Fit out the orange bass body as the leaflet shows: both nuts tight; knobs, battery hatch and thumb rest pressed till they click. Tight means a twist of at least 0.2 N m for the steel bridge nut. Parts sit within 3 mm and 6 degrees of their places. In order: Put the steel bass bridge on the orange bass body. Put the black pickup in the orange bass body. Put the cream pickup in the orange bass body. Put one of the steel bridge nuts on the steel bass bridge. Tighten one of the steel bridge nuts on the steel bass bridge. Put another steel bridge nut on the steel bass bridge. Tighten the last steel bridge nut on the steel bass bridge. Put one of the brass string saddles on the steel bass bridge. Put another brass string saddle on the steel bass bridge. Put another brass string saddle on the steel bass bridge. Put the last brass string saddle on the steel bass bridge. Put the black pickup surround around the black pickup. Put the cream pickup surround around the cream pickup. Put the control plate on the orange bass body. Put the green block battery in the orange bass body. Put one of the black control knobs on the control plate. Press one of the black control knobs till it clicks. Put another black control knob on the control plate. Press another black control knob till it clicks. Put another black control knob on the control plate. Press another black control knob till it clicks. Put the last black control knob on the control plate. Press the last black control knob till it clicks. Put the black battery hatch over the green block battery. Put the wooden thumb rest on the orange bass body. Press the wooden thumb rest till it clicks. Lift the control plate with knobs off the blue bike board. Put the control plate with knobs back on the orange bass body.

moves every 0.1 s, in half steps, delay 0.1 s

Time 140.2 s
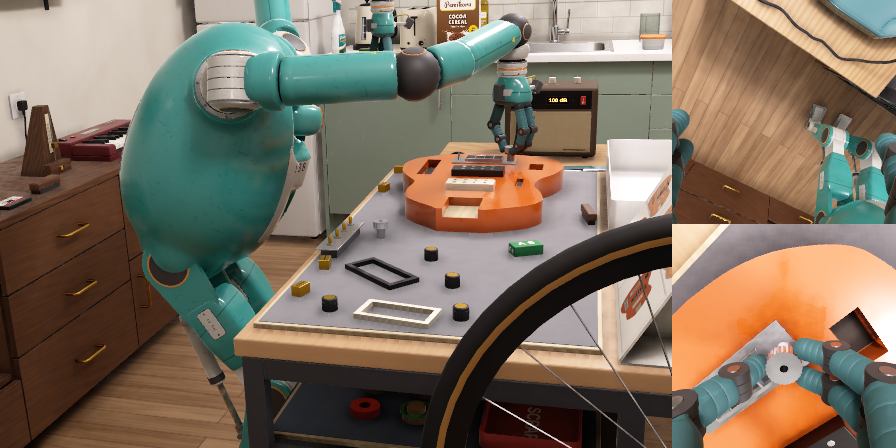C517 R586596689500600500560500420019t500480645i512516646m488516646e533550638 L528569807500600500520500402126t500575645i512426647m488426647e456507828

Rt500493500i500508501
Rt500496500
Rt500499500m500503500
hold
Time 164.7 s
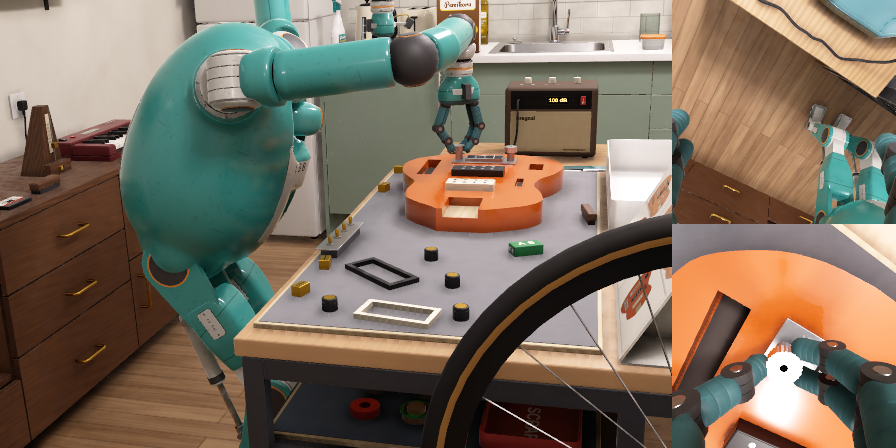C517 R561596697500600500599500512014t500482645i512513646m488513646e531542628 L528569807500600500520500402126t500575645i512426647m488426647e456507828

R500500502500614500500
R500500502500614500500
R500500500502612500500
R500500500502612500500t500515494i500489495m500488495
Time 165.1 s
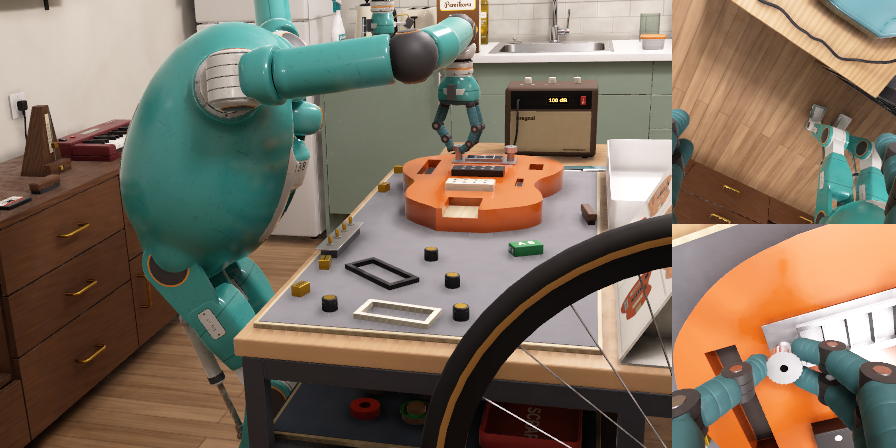C517 R560596697500600500575500434014t500482645i512513646m488513646e531540628 L528569807500600500520500402126t500575645i512426647m488426647e456507828

R500500502500612500500t500510496i500493497m500492497e498488500
R500500502500614500500t500503499i500497499m500497499
R502500502500604500500t500499500i500501500m500501500
R502500500500562500500t500498500i500502500m500502500
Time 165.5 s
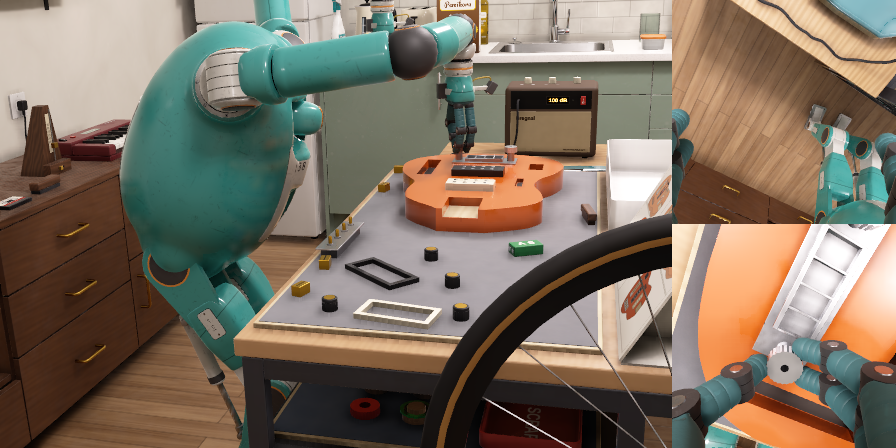C517 R561596697500600500505500400016t500481645i512514647m488515647e531539628 L528569807500600500520500402126t500575645i512426647m488426647e456507828

R500500500500510500500t500497500i500503500m500503500
R498500500500450500500t500496500i500504500m500503500
R500500500500404500500t500493500i500510500m500509500e499502496
R500502500500384500500t500496500m500510499
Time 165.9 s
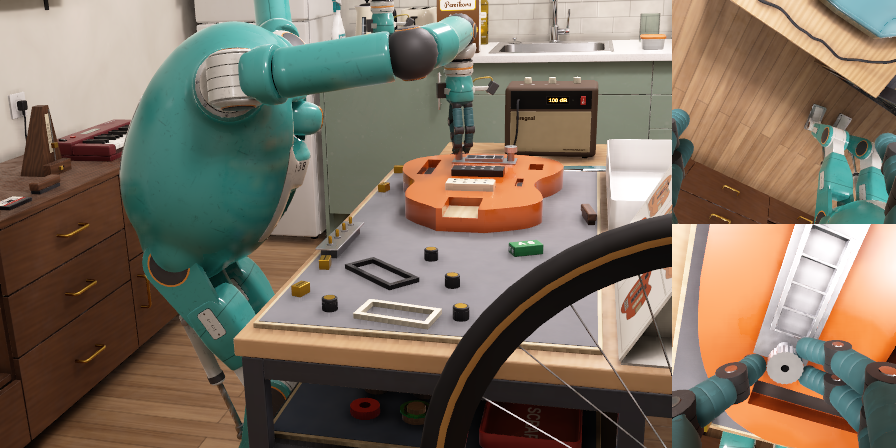C517 R561596697500600500532500405025t500477645i512519647m488519647e531539628 L528569807500600500520500402126t500575645i512426647m488426647e456507828

R500500500500380500500i500506500m500506500
R500500500498380500500i500502500m500502500
R500500500500380498500e500502498
R500500500500380500500
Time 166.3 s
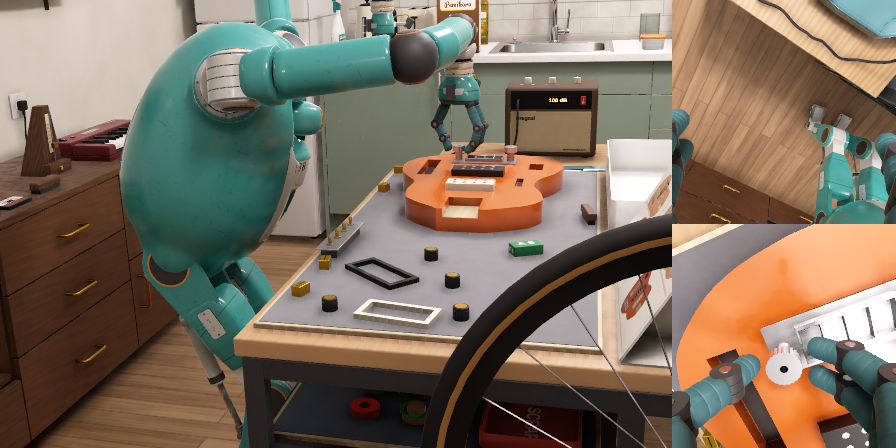C517 R561596697500600500593500464033t500474645i512525647m488525647e531541628 L528569807500600500520500402126t500575645i512426647m488426647e456507828

R500500500498378500500
R500502500498380500500
R500500500500380500500
R500498500500380500500e500500498
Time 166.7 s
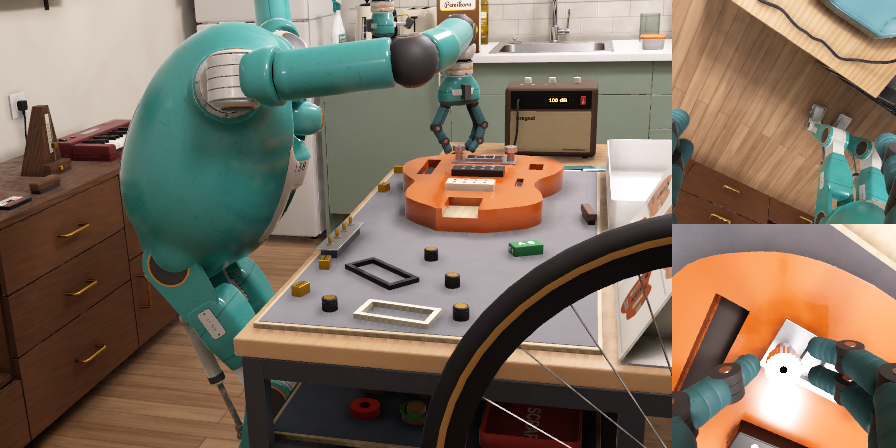C517 R561596697500600500587500550033t500474645i512525647m488525647e531543628 L528569807500600500520500402126t500575645i512426647m488426647e456507828

R500500500498380500500
R500500500498380500500
R500500500500380500500
R500500500500378500500e500502498
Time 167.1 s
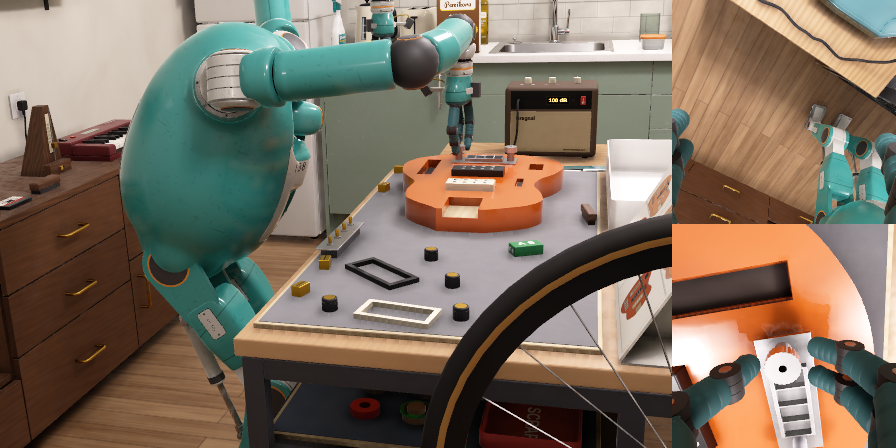C517 R561596697500600500516500599033t500474645i512525647m488525647e531544628 L528569807500600500520500402126t500575645i512426647m488426647e456507828

R500500498500380500500
R500500500498380500500
R500500500498380500500
R502500500500378500500e500500500
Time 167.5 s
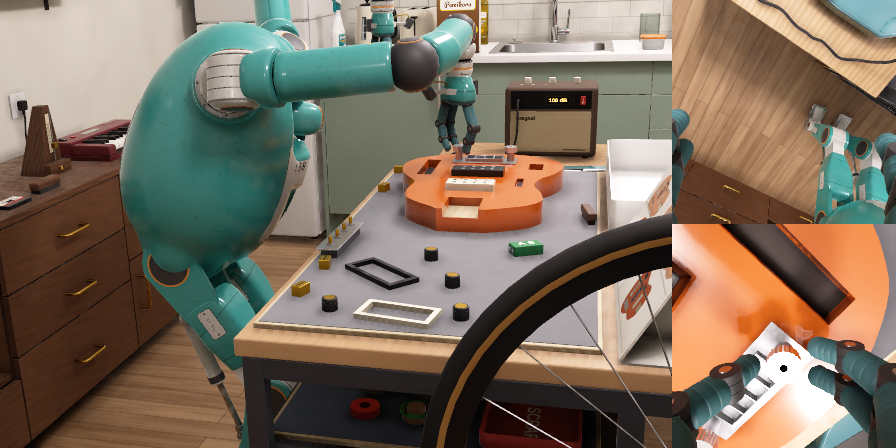C517 R560596697500600500434500575033t500474645i512525647m488525647e531545628 L528569807500600500520500402126t500575645i512426647m488426647e456507828

R502500500500380500500t500504500i500496500m500496500
R500500500500380500500i500495500m500495500
R498502500498380500500t500505500i500495500m500495500
R500500500500380498500t500505500i500495500m500495500e500498500
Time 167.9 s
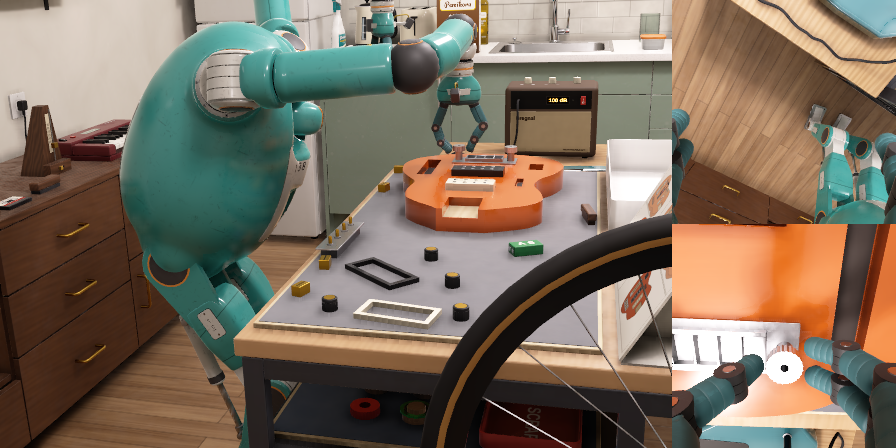C517 R561596697500600500400500497025t500478645i512521647m488521647e531545628 L528569807500600500520500402126t500575645i512426647m488426647e456507828

R500500500500378500500t500504500i500495500m500495500
R500498500500378500500t500504500i500495500m500495500
R500500500498388500500t500499500i500495500m500495500
R500500500500430500500i500499500m500495500
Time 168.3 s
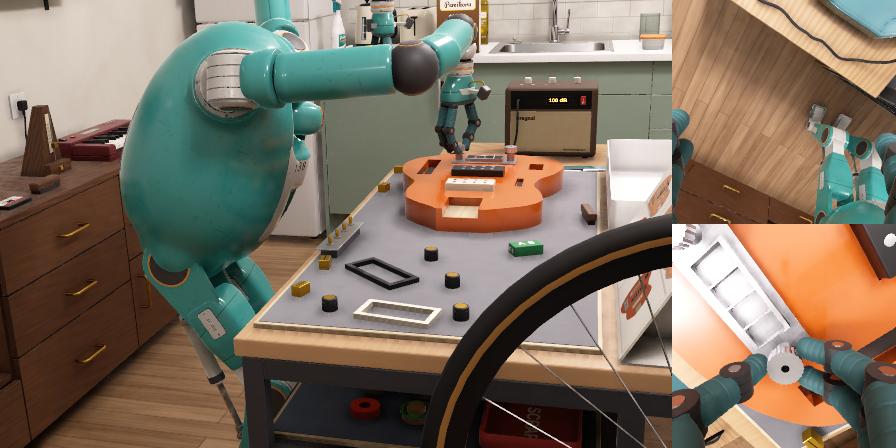C517 R561596697500600500438500421018t500481646i512516647m488516647e531546628 L528569807500600500520500402126t500575645i512426647m488426647e456507828

R500500500500474500500t500507497i500496498m500496498
Rt500515495i500490496m500491496
Rt500521492i500486494m500486494
R500500500500508500500t500516494i500489496m500489496
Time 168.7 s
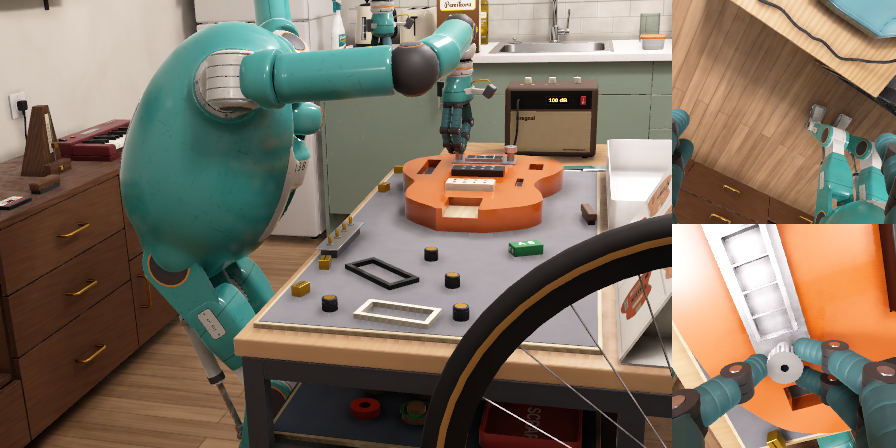C517 R561596697500600500448500415014t500483645i512514646m488514646e531546628 L528569807500600500520500402126t500575645i512426647m488426647e456507828

R500500498500546500500t500513495i500490496m500490496e500492498
R500500498500586500500t500512495
R500500500500608500500
R500500500500612500500t500514494m500489496
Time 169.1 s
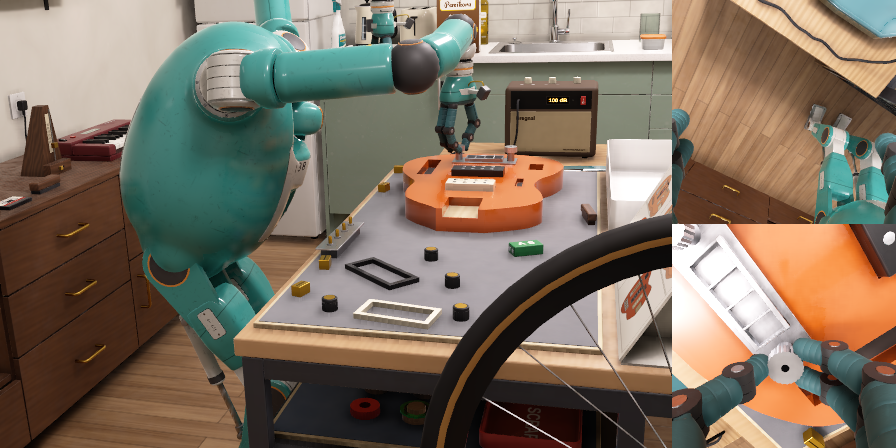C517 R561596697500600500412500453014t500483645i512514646m488514646e531545628 L528569807500600500520500402126t500575645i512426647m488426647e456507828

R500500500502612500500t500512495m500491496e500494498
R500500500502612500500
R500500500500614500500i500491497
R500500500500614500500
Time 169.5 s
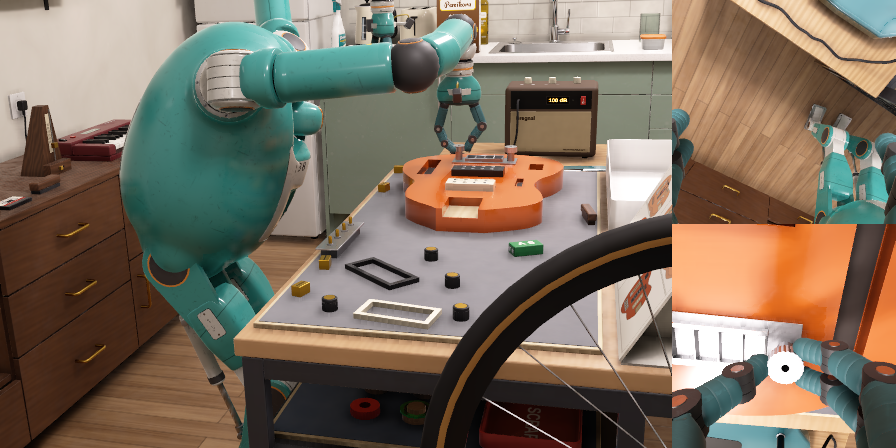C517 R561596697500600500406500533014t500483645i512514646m488514646e531545628 L528569807500600500520500402126t500575645i512426647m488426647e456507828

R500500500500612500500e500494500
R500500502502612500500
R500500502502614500500
R500500502502612500500t500513495m500491497
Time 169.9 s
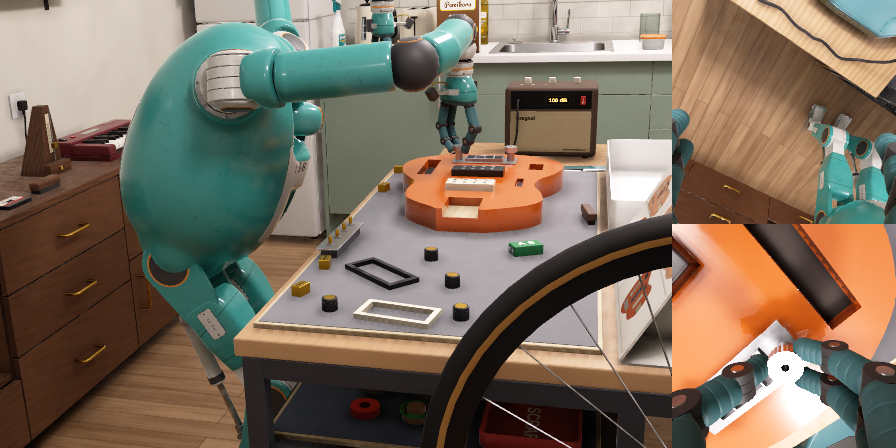C517 R561596697500600500461500592014t500483645i512514646m488514646e531544628 L528569807500600500520500402126t500575645i512426647m488426647e456507828

R500500502500612500500t500515494i500489496m500489496e498492498
R500500502500612500500t500517493i500487495m500488496
R500500502502612500500t500518492m500487495
R500500502502612500500m500488495
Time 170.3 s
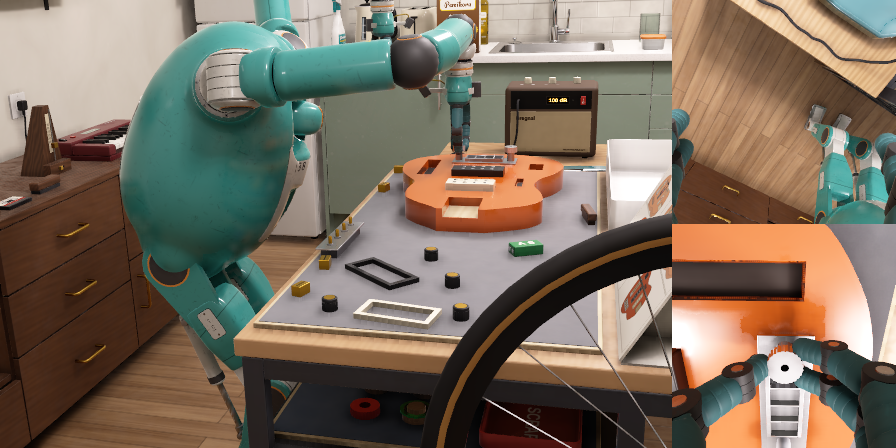C517 R561596697500600500541500591014t500483645i512514646m488513646e531543628 L528569807500600500520500402126t500575645i512426647m488426647e456507828

R502500502502614500500e500494500
R502500502500614500500
R502500502500612500500
R502500502502612498500
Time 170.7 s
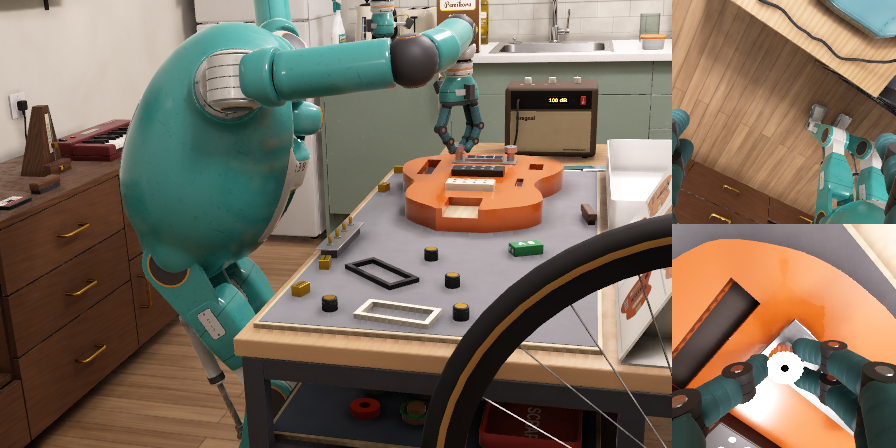C517 R560596697500600499595501532014t500483645i512514646m488513646e531542628 L528569807500600500520500402126t500575645i512426647m488426647e456507828

R502500502502614498500e500490500
R502500502502614500500
R502500502502612500500
R502500502500612500500
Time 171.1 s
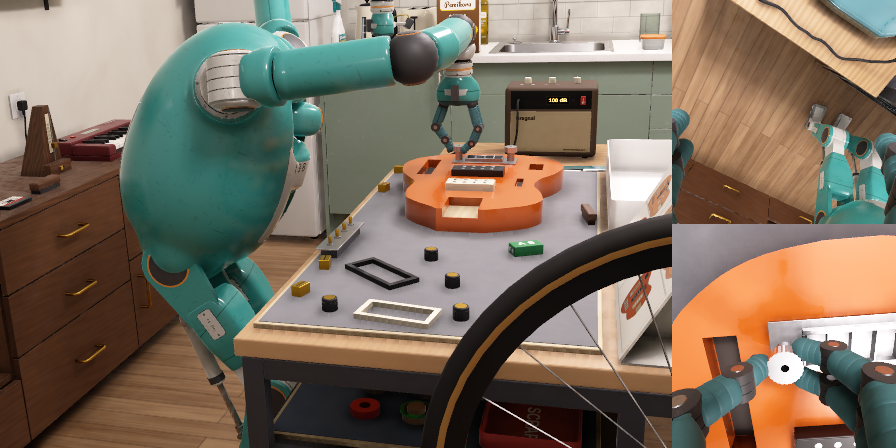C517 R560596697500600500587500451013t500483645i512514646m488514646e531541628 L528569807500600500520500402126t500575645i512426647m488426647e456507828

R502500502500612500500e498490502
R502500502500614500500t500514494i500491496m500491496
R502500500502614498500t500505498i500497499m500497499
R502500500502604498500t500499500i500501500m500501500
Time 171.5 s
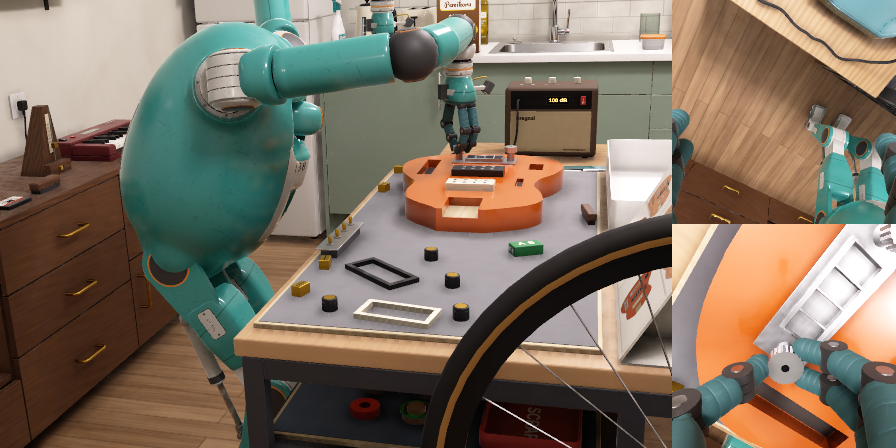C517 R560596697500600500533500406014t500483645i512514646m488514646e531540628 L528569807500600500520500402126t500575645i512426647m488426647e456507828

R502500500500562500500t500497500i500502500m500502500
R502500500500510500500t500497500i500503500m500503500
R502500500500450500500t500496500i500504500m500504500e500498500
R500500500498404500500t500494500i500508500m500508500
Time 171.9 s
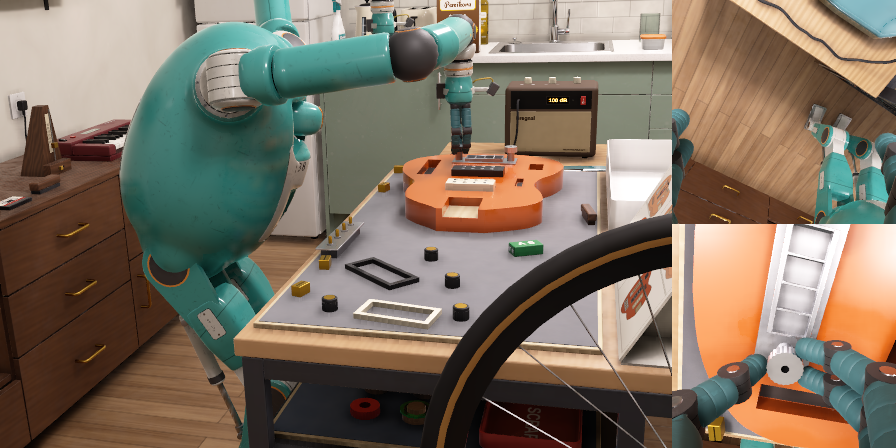C517 R561596697500600500512500401021t500479645i512517646m488518646e531540628 L528569807500600500520500402126t500575645i512426647m488426647e456507828

R500500500498384500500t500496500m500509500
R500502500498380500500m500505500
R500500500500378500500e500502500
R498500500500380502500
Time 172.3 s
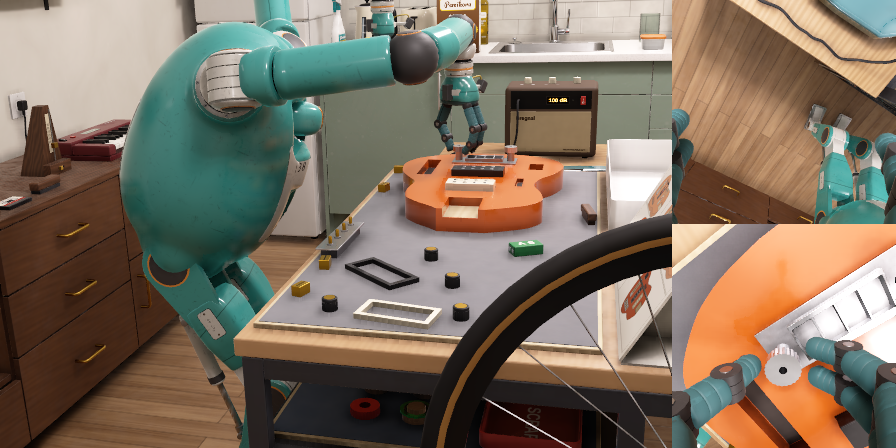C517 R561596697500600500583499445032t500475645i512524646m488525646e531541628 L528569807500600500520500402126t500575645i512426647m488426647e456507828

R500500500498380500500
R500502500498380500500t500499500
R500500500500378500500e502502502
R500500500500380500500
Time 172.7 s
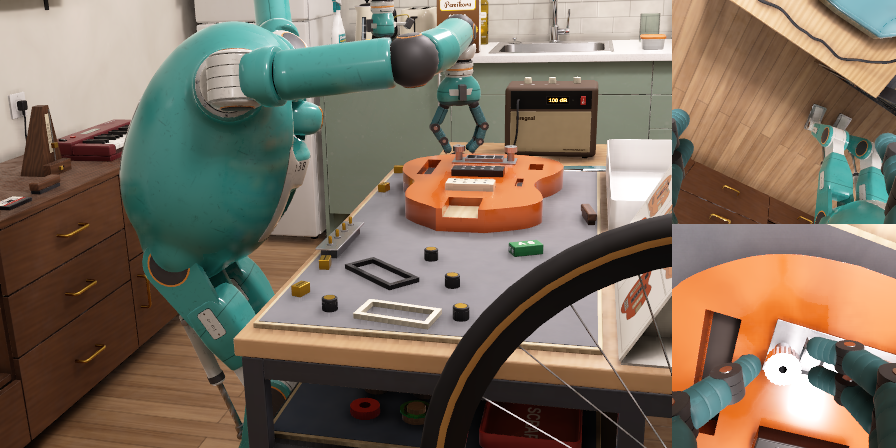C517 R561596697500600500595500530033t500474645i512524646m488525646e531542628 L528569807500600500520500402126t500575645i512426647m488426647e456507828

R500500500498380500500
R500498500498380500500
R500500500500380500500e500502500
R500500500500380500500
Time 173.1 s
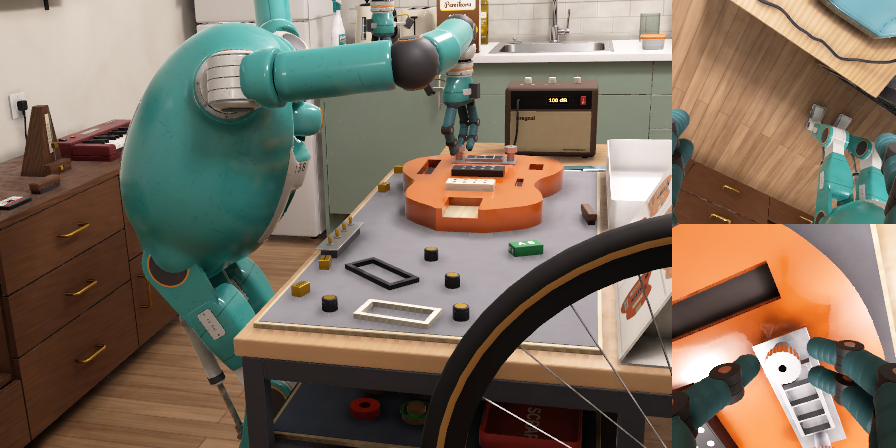C517 R561596697500600500538500593033t500474645i512524646m488525646e531543628 L528569807500600500520500402126t500575645i512426647m488426647e456507828

R500500500498380500500
R500502500498380500500
R500500500500378500500e500500500
R500500500500378500500
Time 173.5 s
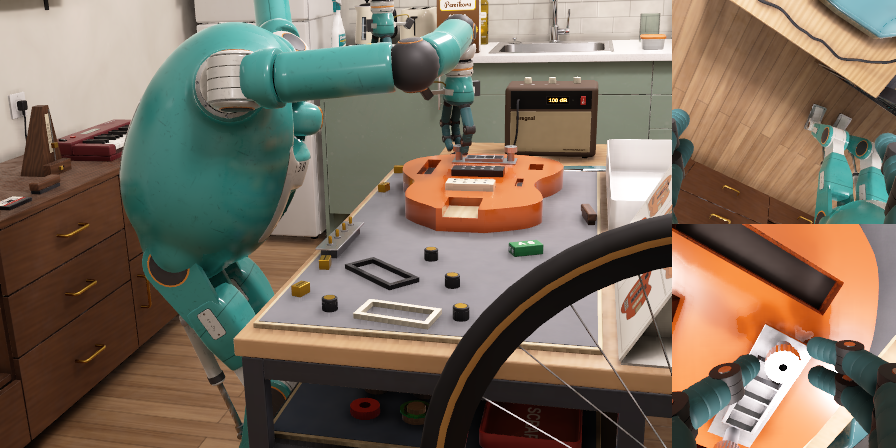C517 R561596697500600500452500588033t500474645i512524646m488525646e531544628 L528569807500600500520500402126t500575645i512426647m488426647e456507828

R500498500498380500500
R500502500498380500500t500503500i500497500m500497500
R502500500500380500500t500504500i500496500m500496500e500500500
R500500500500380500500
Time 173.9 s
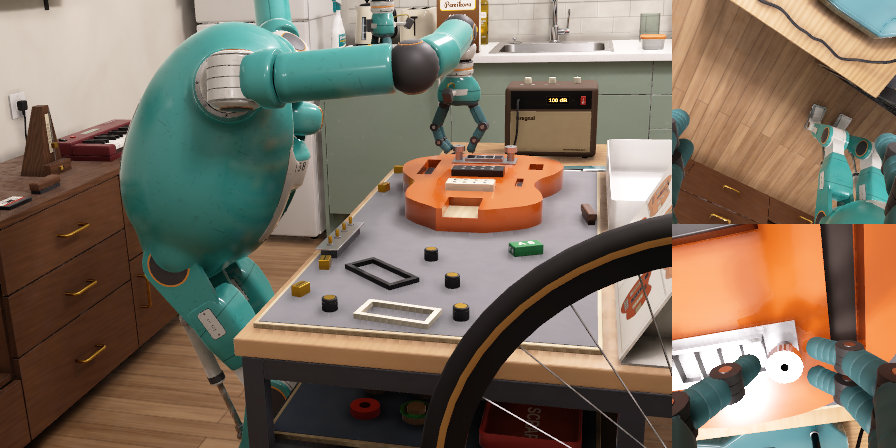C517 R561596697500600500402500518029t500476645i512522646m488523646e531545628 L528569807500600500520500402126t500575645i512426647m488426647e456507828

R500498500500380500500t500504500i500496500m500496500
R500500500498380500500t500504500i500496500m500496500
R500500500498380498500t500504500i500496500m500496500e500498500
R498502500500388500500t500504500i500496500m500496500
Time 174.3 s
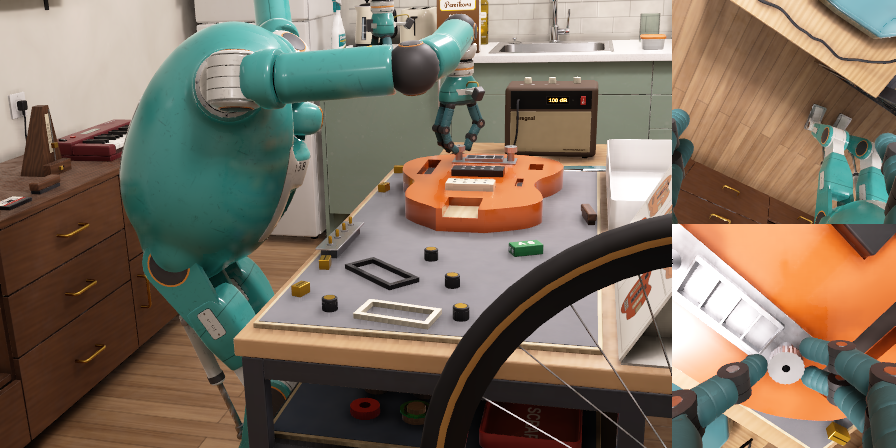C517 R561596697500600500424500435020t500481645i512518646m488518646e531545629 L528569807500600500520500402126t500575645i512426647m488426647e456507828

R500500500500428500500t500504500i500496500m500496500
Rt500499500i500496500m500501500
R500500500500496500500t500501500i500499500m500499500
Rt500508497i500495498m500494498
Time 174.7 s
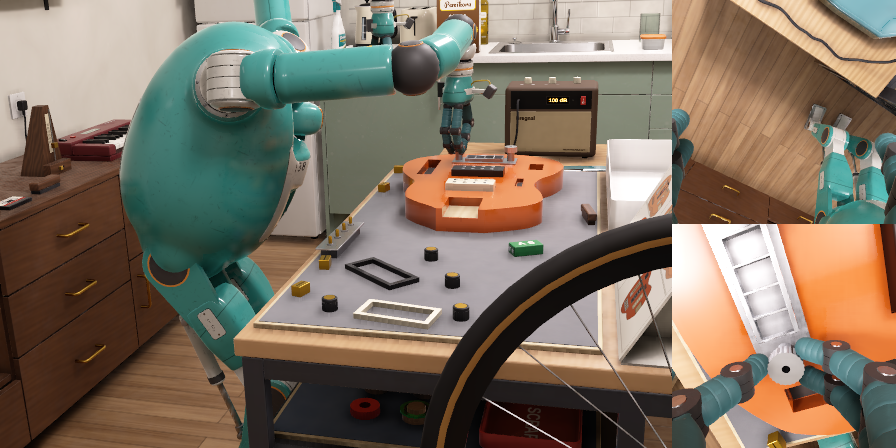C517 R561596697500600500448500415018t500481646i512516647m488518647e531546628 L528569807500600500520500402126t500575645i512426647m488426647e456507828

Rt500516494i500490496m500488496
Rt500522490i500485493m500483493
R500500500500506500500t500525488i500482492m500480492
R500500498500540500500t500525487i500482492m500480491
R500498498500578500500t500525487i500481492m500479491
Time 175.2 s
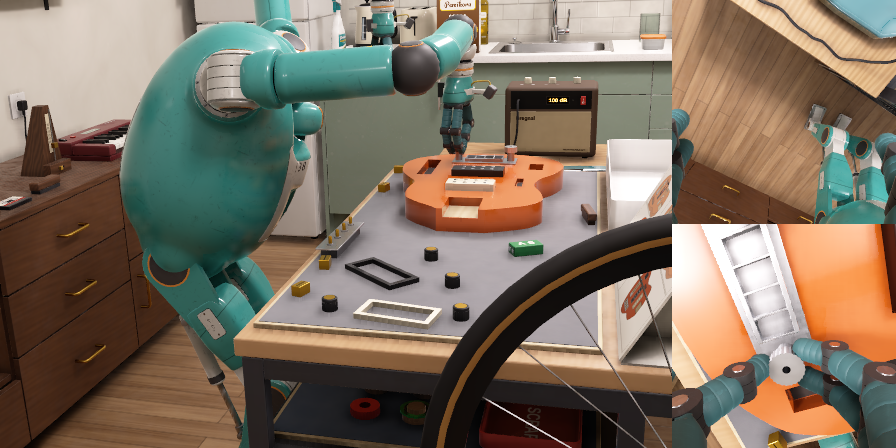C517 R561596697500600500444500417013t500484645i512514646m488516646e531546628 L528569807500600500520500402126t500575645i512426647m488426647e456507828

R500498498500598500500t500526486i500481491e500492500
R498498500500602500500t500529484i500478490m500477490
R498498500502602500500t500530483m500476489
R498498500502602500500t500533480i500475487m500474487
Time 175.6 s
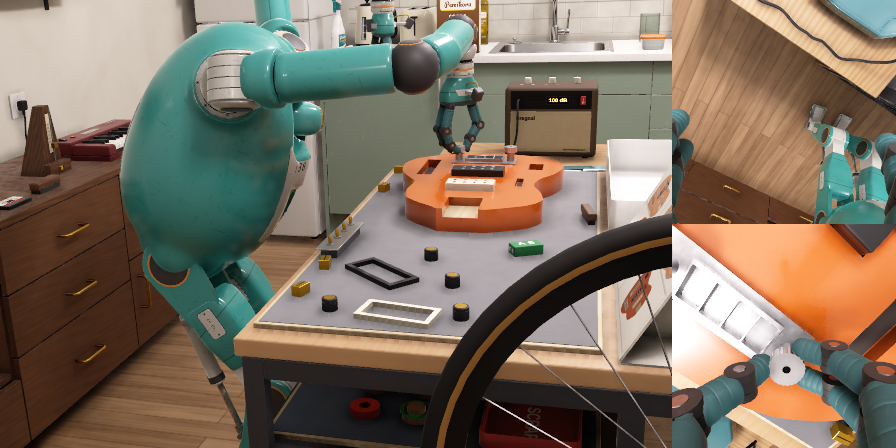C517 R561596697500600500404500474013t500484645i512514646m488515646e531545628 L528569807500600500520500402126t500575645i512426647m488426647e456507828

R498498500500602500500t500533479i500474487m500474487e500494500
R498498502500600500500
R498498502502600500500
R498498502502602500500
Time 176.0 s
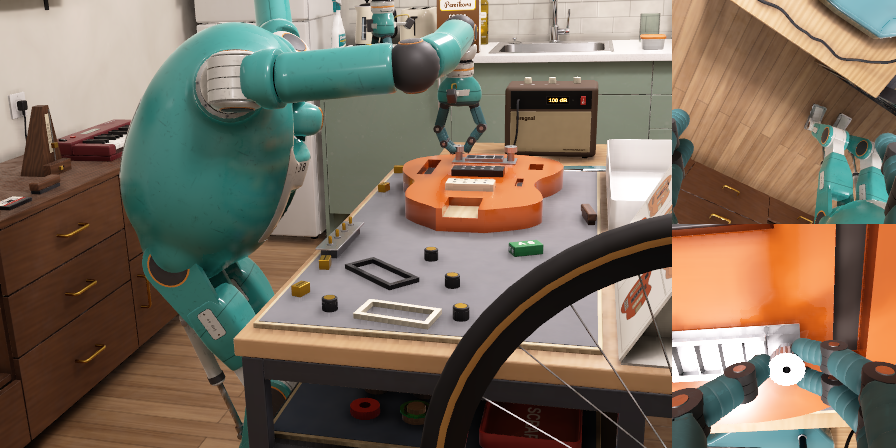C517 R561596696500600500411500546012t500485644i512514645m488515646e531545628 L528569807500600500520500402126t500575645i512426647m488426647e456507828

R499498504500602500500e498492502
R499498504500602500500
R501498504502602498500
R501498504502598498500
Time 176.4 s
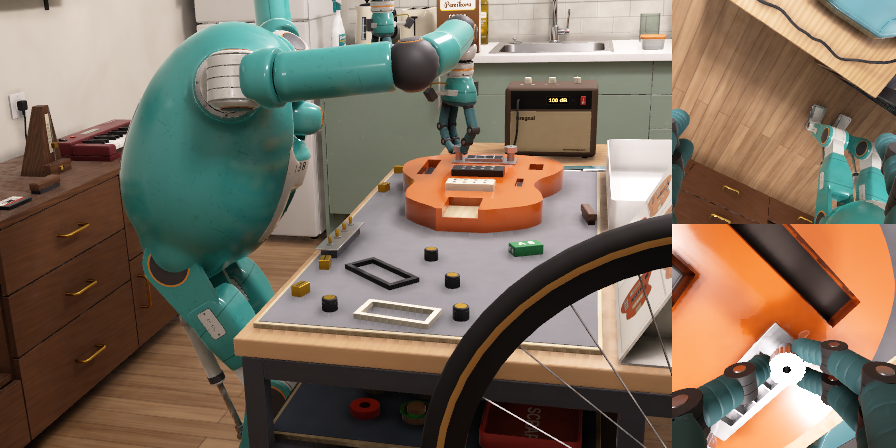C517 R561596696500600499467500594012t500485644i512514645m488515646e531544628 L528569807500600500520500402126t500575645i512426647m488426647e456507828

R501498504502582500500
R503498505500564500500e500492502
R503498505500556500500
R503498504502554498500
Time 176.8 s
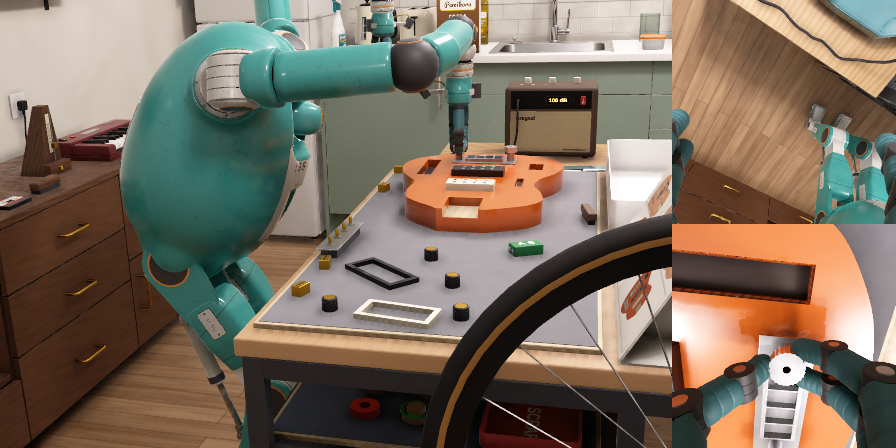C517 R560596696499600499522501597012t500484644i512513645m488514646e531543628 L528569807500600500520500402126t500575645i512426647m488426647e456507828

R503496504502554498500
R503498504500554500500
R505498503500554500500
R505498503502554498500
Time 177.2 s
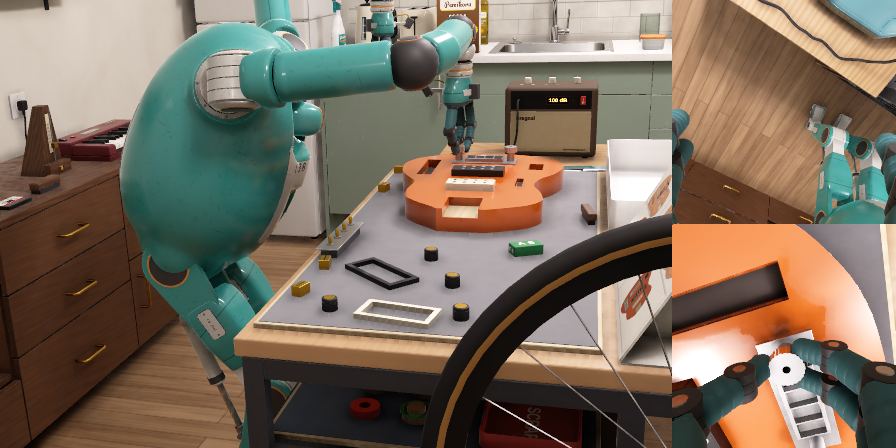C517 R560596696500600500555501584012t500484644i512513645m488514646e531543628 L528569807500600500520500402126t500575645i512426647m488426647e456507828

R505498503502554498500e498488498
R505498503500554500500
R505498503500554500500
R505496503502554498500
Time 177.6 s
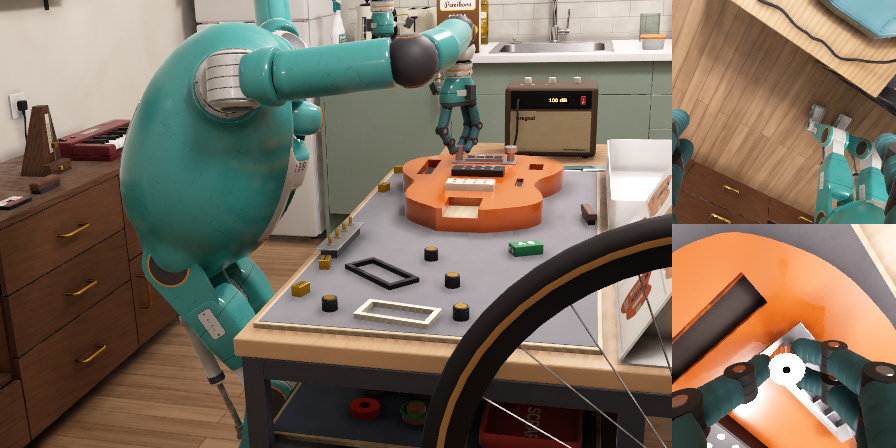C517 R560596697499600499585501552012t500484644i512513645m488514646e531542628 L528569807500600500520500402126t500575645i512426647m488426647e456507828

R504496501502554498500
R504498501500554500500
R504498501500554500500
R504496501502554498500
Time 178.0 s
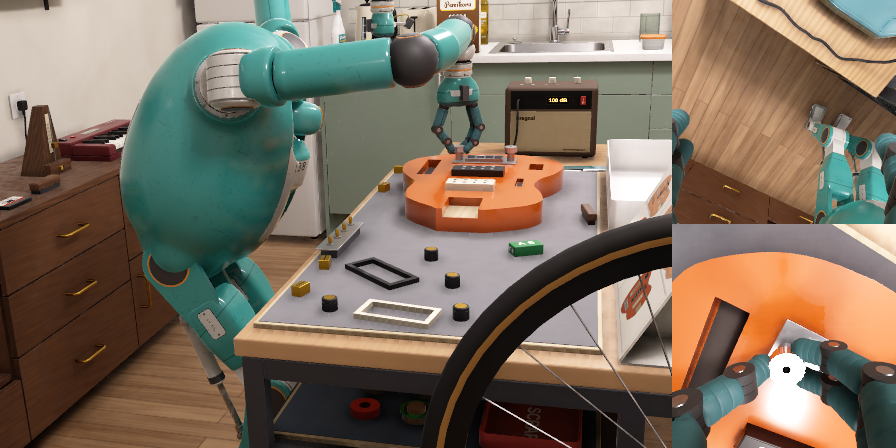C517 R560596697499600499599501515012t500484644i512513645m488514646e531542628 L528569807500600500520500402126t500575645i512426647m488426647e456507828

R504496501502554498500
R506498501500554500500
R506498501500554500500e501492504
R504496499500552498500
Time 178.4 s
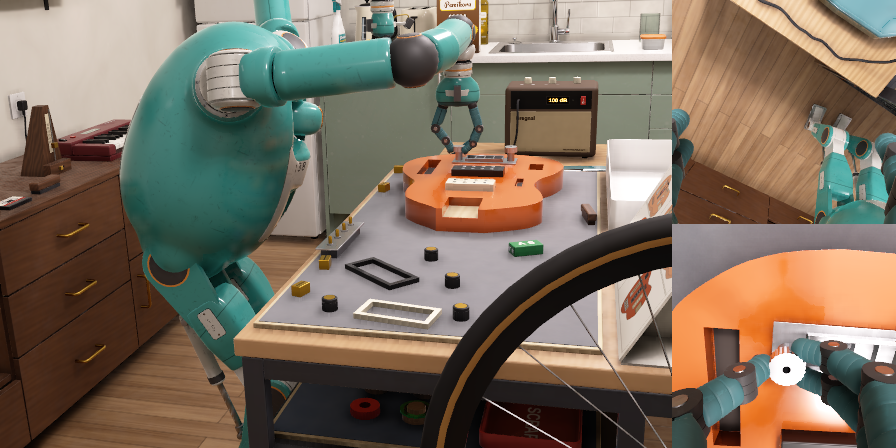C517 R560596697499600500597500476012t500484644i512513645m488514646e531542628 L528569807500600500520500402126t500575645i512426647m488426647e456507828

R504496499502540498500
R502500500500488500500
hold
hold
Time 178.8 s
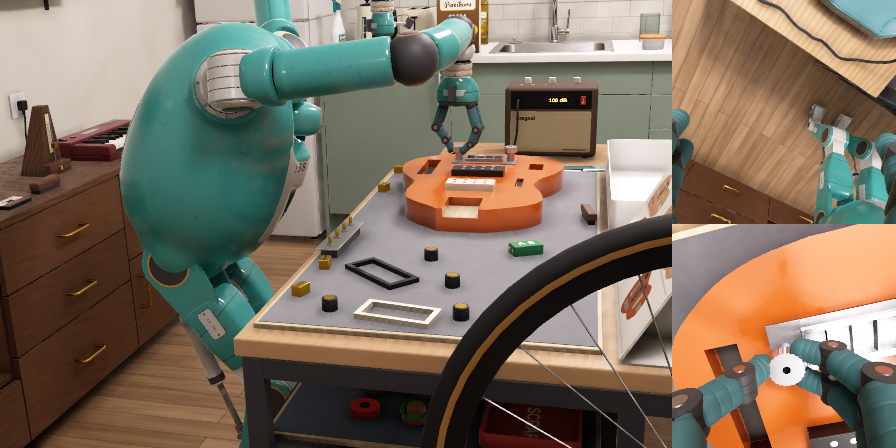C517 R560596697500600500594500466012t500485644i512513646m488514646e531542628 L528569807500600500520500402126t500575645i512426647m488426647e456507828

hold
hold
R502500500500518500500
R502500500500536500500
R502500500500546500500
